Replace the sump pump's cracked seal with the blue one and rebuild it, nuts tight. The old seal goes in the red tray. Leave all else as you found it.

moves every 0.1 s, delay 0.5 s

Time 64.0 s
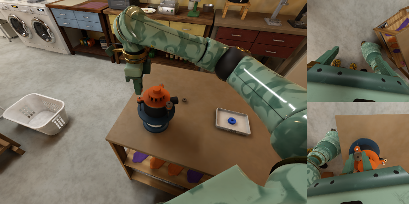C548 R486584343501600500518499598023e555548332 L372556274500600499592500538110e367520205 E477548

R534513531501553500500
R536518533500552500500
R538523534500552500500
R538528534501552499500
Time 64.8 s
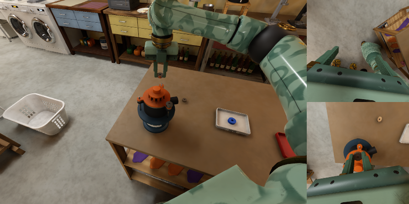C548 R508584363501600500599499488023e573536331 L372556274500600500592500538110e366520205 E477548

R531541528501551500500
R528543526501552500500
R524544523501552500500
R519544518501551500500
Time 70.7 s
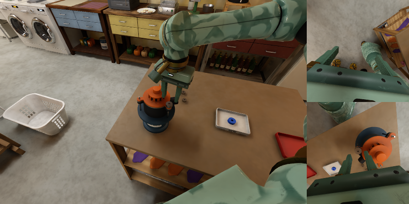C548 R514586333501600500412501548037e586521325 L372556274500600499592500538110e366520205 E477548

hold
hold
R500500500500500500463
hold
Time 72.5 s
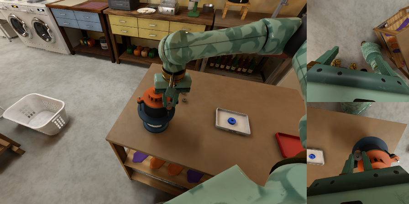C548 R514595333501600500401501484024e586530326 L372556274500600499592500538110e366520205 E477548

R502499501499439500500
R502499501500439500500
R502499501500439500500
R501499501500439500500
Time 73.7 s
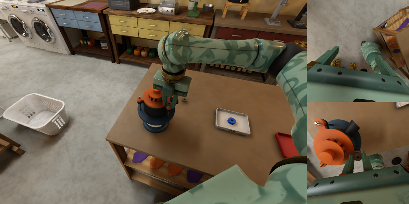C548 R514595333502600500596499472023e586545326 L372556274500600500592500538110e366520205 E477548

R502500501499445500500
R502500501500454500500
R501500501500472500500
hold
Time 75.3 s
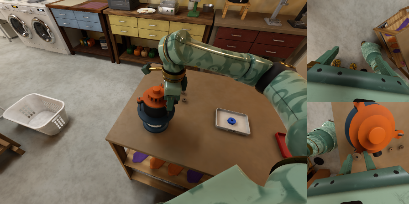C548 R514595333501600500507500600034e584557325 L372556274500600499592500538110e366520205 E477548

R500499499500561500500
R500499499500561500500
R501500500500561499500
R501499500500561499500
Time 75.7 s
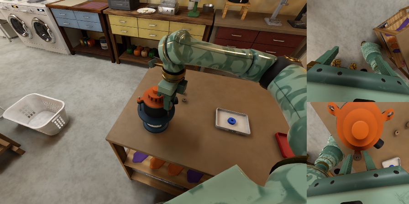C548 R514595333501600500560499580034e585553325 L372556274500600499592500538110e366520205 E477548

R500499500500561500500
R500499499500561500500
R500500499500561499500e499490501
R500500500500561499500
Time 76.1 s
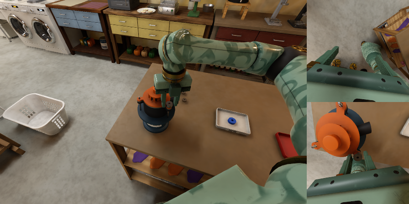C548 R514595333501600500600499503034e586547326 L372556274500600500592500538110e366520205 E477548

R500499500500561500500
R500499499500561500500
R500500499500560499500
R500500499500560499500
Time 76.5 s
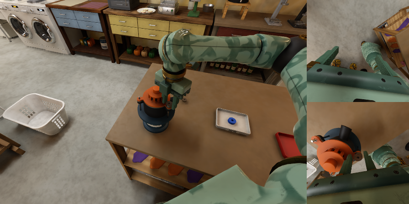C548 R514595333501600500564499423034e586541326 L372556274500600499592500538110e366520205 E477548

R500499500500561500500
R500499499500561500500
R500499499500561500500
R500500499500561499500
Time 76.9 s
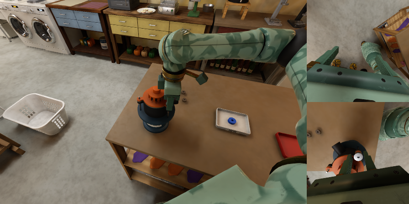C548 R514595333501600500480500402034e586536326 L372556274500600499592500538110e366520205 E477548

R500500500500560499500
R500499500500555500500
R500499500500546500478
R500499499500527500500
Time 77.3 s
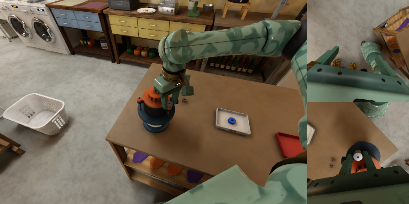C548 R514595333501600500411501454034e586531326 L372556274500600499592500538110e366520205 E477548

R500500499500510500500
hold
R500500500501497500500
R500500500500481500500
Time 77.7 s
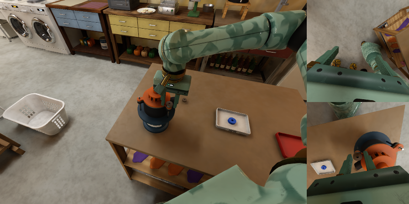C548 R514595333501600500406501535034e585525326 L372556274500600499592500538110e366520205 E477548

R500500500500462500500
R500500500500449501500
R500500500500443501500
R500500500500440501500
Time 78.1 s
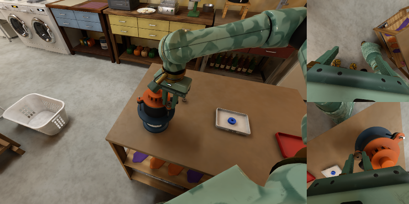C548 R514595333501600500413501550025e585524326 L372556274500600499592500538110e366520205 E477548

R500500500500439501500
R500500500499439501500
R500500500499439501500
R500500500500439501500
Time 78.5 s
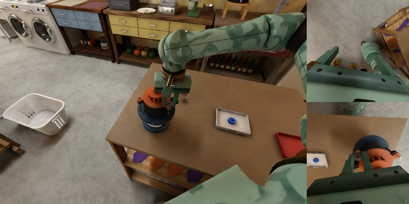C548 R514595333501600500400501505025e585527326 L372556274500600499592500538110e366520205 E477548

R500500500500439501500
R501500500499439501500e502516499
R501500500499439500500
R501500500500439500500
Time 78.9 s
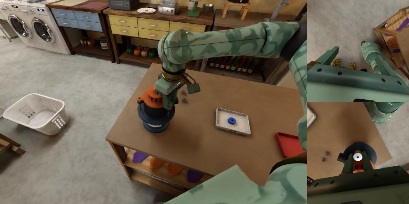C548 R514595333501600500433501425025e586532326 L372556274500600500592500538110e366520205 E477548

R501500500500439500500
R501500500499439500500
R501500500499439500500
R501500501499439500500
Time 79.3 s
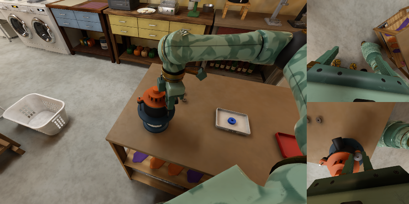C548 R514595333501600500528500404025e586538327 L372556274500600499592500538110e367520205 E477548

R501500501500439500500
R501500501500439501500
R500500501500439501500
R500500501500439501500e497518498
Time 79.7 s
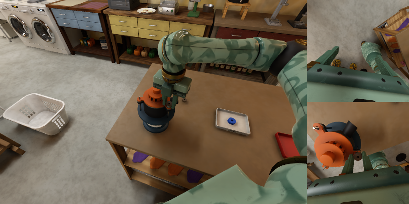C548 R514595333501600500593499462025e586543326 L372556274500600499592500538110e366520205 E477548

R500500501500440501500
R500500500500446501500
R500500500500454501510
R500500500499472500500
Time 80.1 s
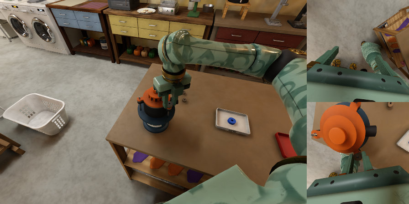C548 R514595333501600500587499549025e585549326 L372556274501600500592500538110e367520205 E477548

R500500500
hold
hold
hold
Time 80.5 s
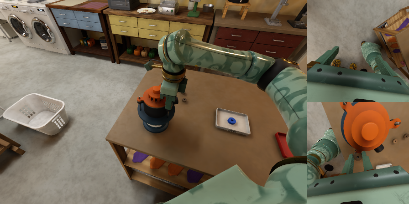C548 R514595333501600501523499597025e584555325 L372556274501600500592500538110e366520205 E477548

R501499500501519501500
R500499500501538500500
R500500499500551500500e502489502
R500500499500557500500
R501499500500561500500
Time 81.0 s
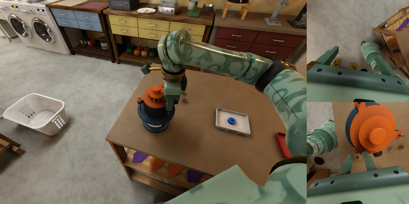C548 R514595333501600500507500600035e583556325 L372556274500600499592500538110e366520205 E477548

R501499500500561500500
R500499499500561500500
R500499500501561499500
R500499500500561499500
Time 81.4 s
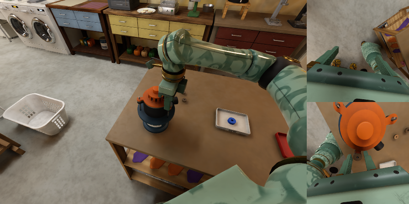C548 R514595333501600500551499586035e584553325 L372556274500600500592500538110e366520205 E477548

R500500500500561500500e502491500
R500500499500561500500
R500500499500561499500
R500499500500561499500
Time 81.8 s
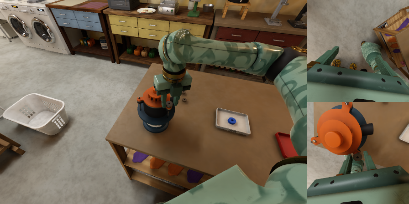C548 R514594332501600500599499514035e586547326 L372556274500600500592500538110e366520205 E477548

R500499500500561500500
R500499500500561500500
R501500499500560500500
R500500499500560499500
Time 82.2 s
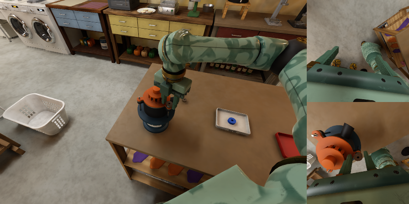C548 R514595333501600500572499431035e586542326 L372556274500600499592500538110e366520205 E477548

R500499499500561499500
R500499500500561500500
R500500500500561500500
R500500499500561500500
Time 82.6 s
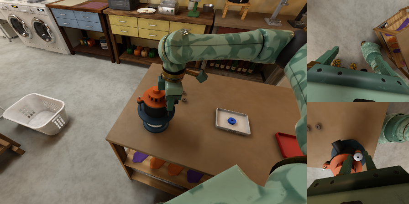C548 R514595333501600500491500400035e586536326 L372556274500600499592500538110e366520205 E477548

R500499499500560500500
R500499500500555499500
R500499500500546499477
R500499500500527500500
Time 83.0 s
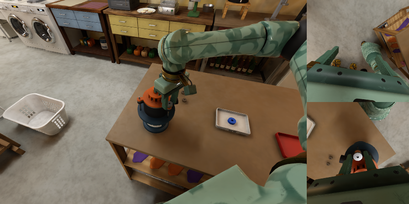C548 R514595333501600500417501445035e586531326 L372556274500600499592500538110e367520205 E477548

R499500499500507501500
R500500499500483501500
R500499500500463501500
R500499499500449501500
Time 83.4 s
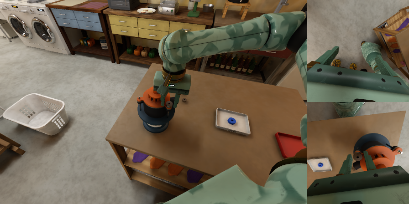C548 R514595333501600500404501528035e585525326 L372556274500600499592500538110e366520205 E477548

R500499499500442501500
R500499499500439501500
R500499499500439501500
R500499499500439501500
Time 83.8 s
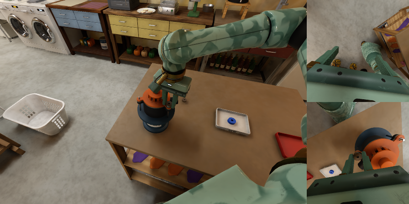C548 R514595333501600500409501541024e585525326 L372556274500600499592500538110e366520205 E477548

R500499500500439501500
R501499500499439500500
R501499500499439500500
R501500500499439500500
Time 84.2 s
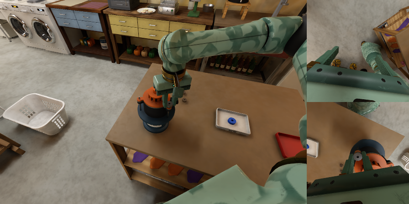C548 R514595333501600500408501462024e585529326 L372556274500600499592500538110e366520205 E477548

R501500500500439500500
R501500500500439500500
R501500500500439500500e501517499
R501500500500439500500
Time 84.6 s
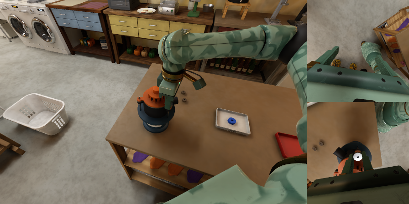C548 R514595333501600500472500404024e586535326 L372556274500600500592500538110e366520205 E477548

R501500501500439500500
R501500501499439500500
R501500501499439500500
R501500501500439501500
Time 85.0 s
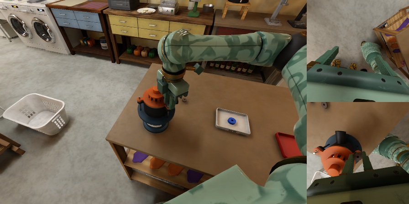C548 R514595332501600500558499419024e586540326 L372556274500600500592500538110e366520205 E477548

R500500501500439501500
R500500501500439501500
R500500501500440501500
R500500501500446501500
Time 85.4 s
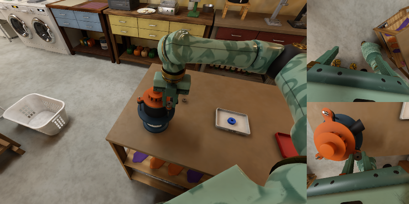C548 R514595333502600500600498495024e585546326 L372556274500600500592500538110e366520205 E477548

R500500500500454500510e497515498
R500500500500472500500
R500500500
hold
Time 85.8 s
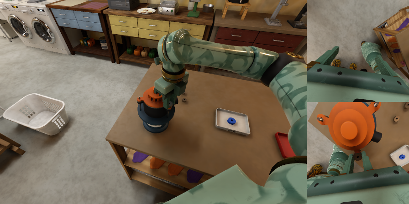C548 R514595333501600500566499575024e585552326 L372556274500600500592500538110e366520205 E477548

hold
hold
hold
R500500500500519500500
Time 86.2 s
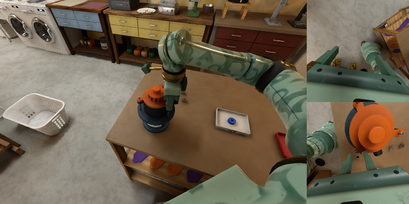C548 R514595333501600500508499600034e583557325 L372556274500600499592500538110e366520205 E477548

R500500499500538500500
R500499499500551500500
R500499499500557500500
R501499500500561500500
R501499500500561500500
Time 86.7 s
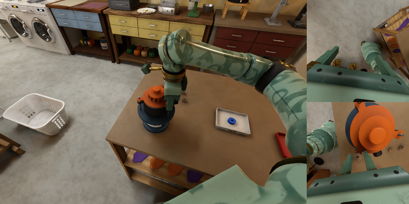C548 R514595333501600500507500600034e583557325 L372556274500600499592500538110e366520205 E477548

R500500500500561499500e500488502
R500500500501561499500
R500499499501561500500
R500499499500561500500
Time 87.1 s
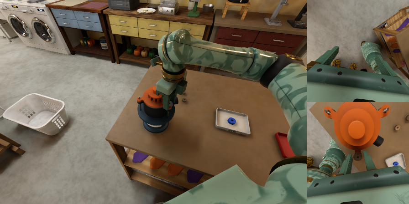C548 R514595333501600500569499573034e585551326 L372556274500600499592500538110e366520205 E477548

R500499499500561500500
R500499500500561499500
R500500500500561499500
R500500500500561500500
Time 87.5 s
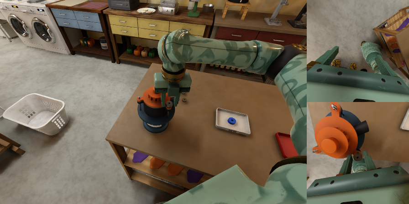C548 R514594333501600500600499491034e585545326 L372556274500600499592500538110e366520205 E477548

R500499499500560500500
R501499499500561500500
R500500499500561500500
R500500500500561500500
